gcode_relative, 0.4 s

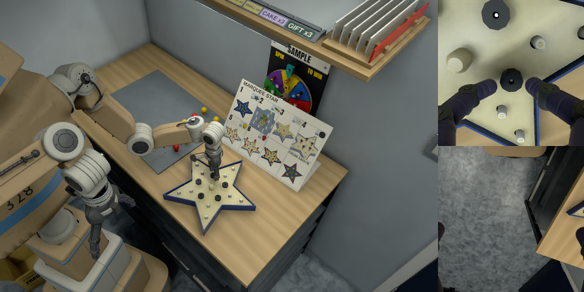R 346 -21 403, 0 0 -100, 0 100 0, 126, tips 0 -74 146, 0 74 147. L 396 443 58, 0 0 -100, -68 73 0, 27, tips 0 22 146, 0 -21 147. Base. Camera 718 -253 1158, -25 58 -77, 91 41 1

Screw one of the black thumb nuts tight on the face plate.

T2 G91 G1 X-0.1 Y0.3 Z0.1 A-0.2 B0.0 C50.3 S28.0
